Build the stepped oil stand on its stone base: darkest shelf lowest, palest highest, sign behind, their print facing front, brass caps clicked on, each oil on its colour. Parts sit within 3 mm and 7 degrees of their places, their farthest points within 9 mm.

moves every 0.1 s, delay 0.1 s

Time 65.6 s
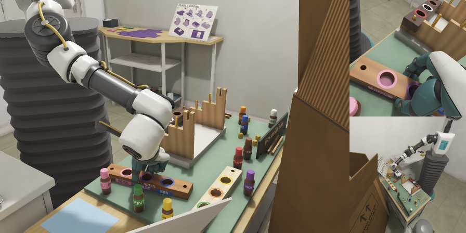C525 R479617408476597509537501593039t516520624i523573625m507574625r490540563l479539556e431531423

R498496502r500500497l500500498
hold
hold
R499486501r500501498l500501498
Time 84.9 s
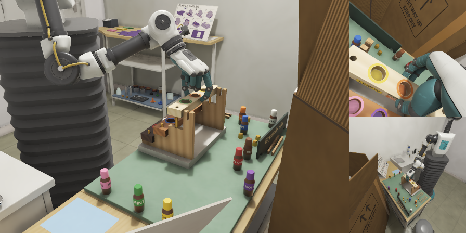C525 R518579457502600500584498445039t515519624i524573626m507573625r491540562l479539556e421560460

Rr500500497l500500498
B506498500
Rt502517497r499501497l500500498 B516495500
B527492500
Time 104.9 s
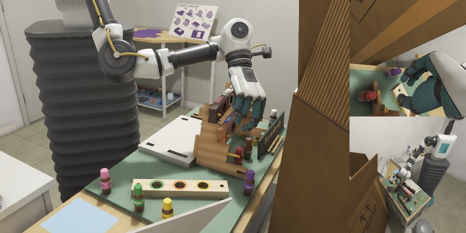C525 R547582418480598494542503409020t515529624i524564625m506564625r490540566l479539559e465549441

R543503541500485499500i500501500
R540506543501485499500
R538509545501484499500
R535512546501485499500
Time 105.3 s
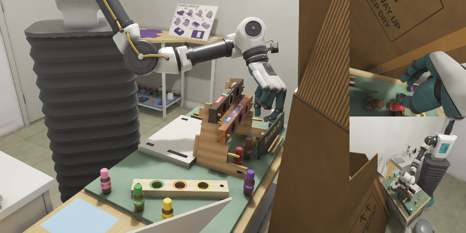C525 R564584434482598491559503420020t515529625i524564625m506564626r490540566l479539559e478552460

R532515547500485499500
R528518547501485498500
R524522546501485498500
R517523538501488499500
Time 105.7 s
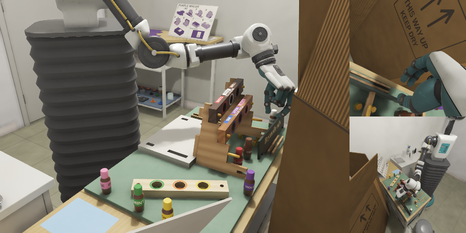C525 R578591452485598489575503434020t515529625i524564625m506564626r490540566l479539559e485550475

R510523526500491499500
R505517514500494499500
R501509505
hold
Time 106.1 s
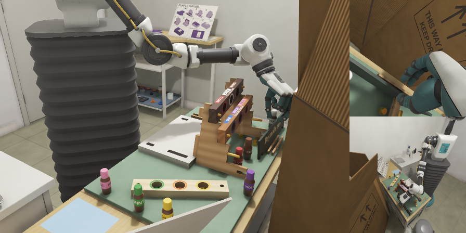C525 R582600461487598487582503443020t515529625i524564625m506564626r490540566l479539559e487550482

hold
R498498501
R498499501
R498505501501499500500
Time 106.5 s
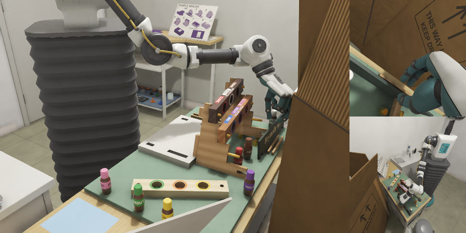C525 R582600461487598487582503443020t515529625i524564625m506564626r490540566l479539559e487550482

R498512500
R498516500
R498515500t500506500i500495500m500494500
R499510501
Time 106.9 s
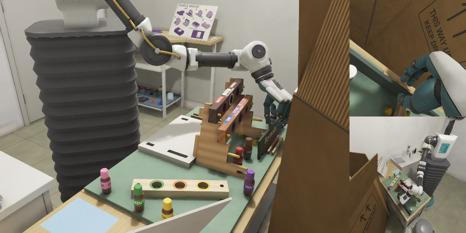C525 R582605461487598488582504444020t515530625i524564625m506564626r490540566l479539559e487550482

R499505501t500506500i500495500m500494500
R500501501t500506500i500495500m500494500
Rt500505500i500495500m500494500
R501498499t500506500i500495500m500494500
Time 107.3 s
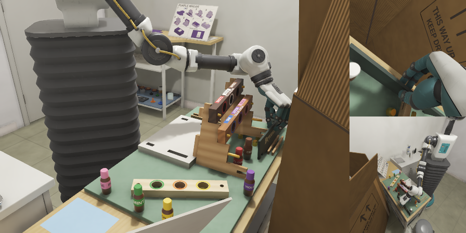C525 R582608461487598488582504444005t515537625i524558626m507557626r490540566l479539559e487550483

R502498499t500501499i500494500m500499499
R501498499t500507498i499498499m500497498
Rt501513496i499496498m499494497r500500498l500501499
Rt502519493i498494496m499492496r500500497l501500497
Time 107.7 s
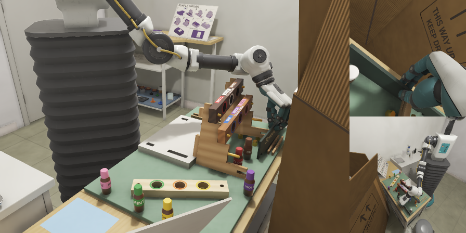C525 R583608460487598488582504444003t515537625i524555626m507555626r490540566l479539559e488549483

R499498500t502519493i498492497m499491496l501501497
Rr500500497
R499496500r500500497l501501498
R500494500l500500498
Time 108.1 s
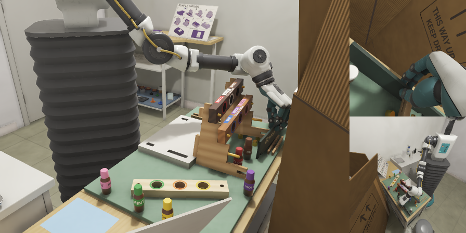C525 R583608460487598488582504444001t515539625i523556626m507555626r490540563l479540556e488549482

R500490500r500500497l500500498
R501488500499499499500
R501488496499498499500r500500497l500501498
R501491488499497498500
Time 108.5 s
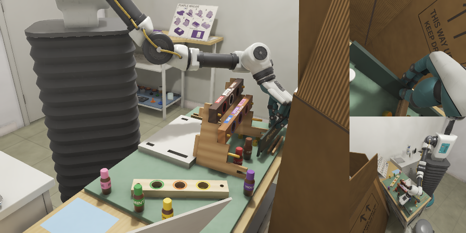C525 R583605460488598487583503444001t515539625i523556626m507555626r491540560l479540554e488549482

R502493486499498498500
R502497490t502517494r499501498l500501498
R502498497
R501499499
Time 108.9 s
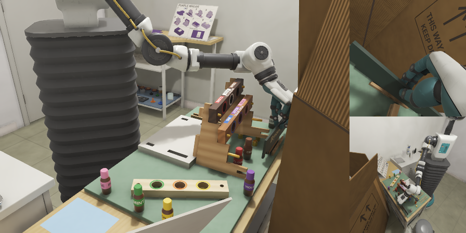C525 R584603455490599486584501446001t515539625i523556626m507555626r490540558l479541552e488549479

Rr500502499
hold
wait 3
R498498501
hold
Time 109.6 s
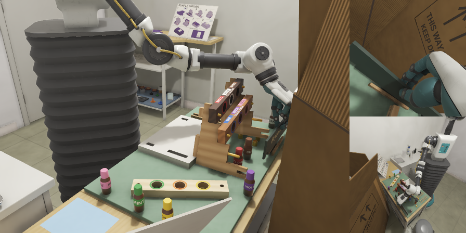C525 R585604455490599486584501446001t515539625i523555626m507555626r490543556l478542551e488549479

hold
hold
R498499500498498499500
R497501500497496499500
R497501500
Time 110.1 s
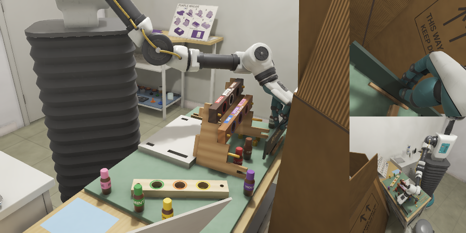C525 R584604455491598485585500447001t515539625i523555626m507555626r490543556l478542551e488549479

hold
hold
R499499500500500499500
R499500500
R499501500
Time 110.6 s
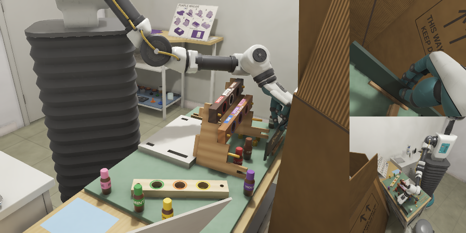C525 R584605455492598483586498449001t515539625i523555626m507555626r490543556l478542551e487550479

R499501500
R499502500
R499502501
R499501501
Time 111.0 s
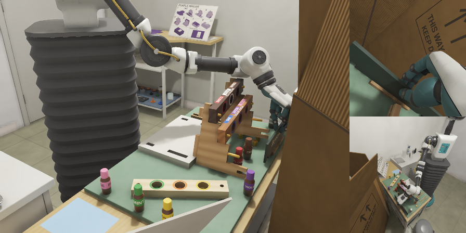C525 R584606454492598483586498449001t515539625i523555626m507555626r490543556l478542551e487550479

hold
hold
R498501501
R499503501499500499500
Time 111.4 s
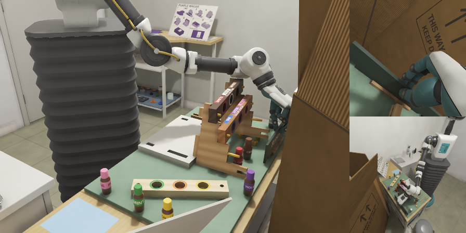C525 R584606455492598483586498449001t515539625i523555626m507555626r490543556l478542551e487550479

hold
R497504500
hold
hold
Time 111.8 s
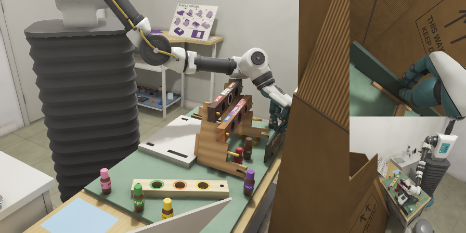C525 R584607455494598483586496449001t515539625i523555626m507555626r490543556l478542551e487550479

hold
hold
hold
hold
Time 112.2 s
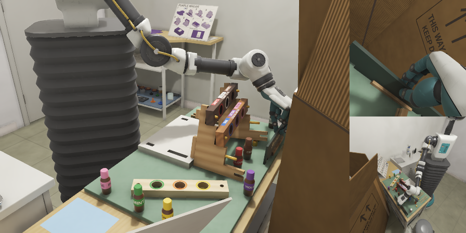C525 R584608454493598483586497449001t515539625i523555626m507555626r490543556l478542551e487550479

hold
Rt501516494
R499499500t500508497i499496498m500496498
Rt500499500i500501500m500501500
Rt500498500i500503500m500503500
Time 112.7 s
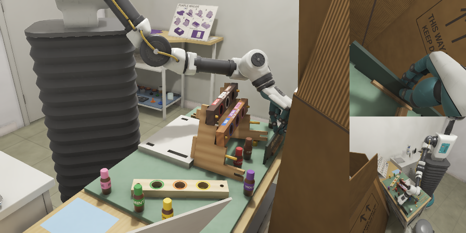C525 R584608455493598482586497449001t515539625i523555626m507555626r490543556l478542551e486550479

Rt500496500i500505500m500505500
Rt500490500i500510500m500510500r500499502l500499501
Ri500507500m500508500r500499504l500499503
Rt500494500i500504500m500504500r500497505l500499503
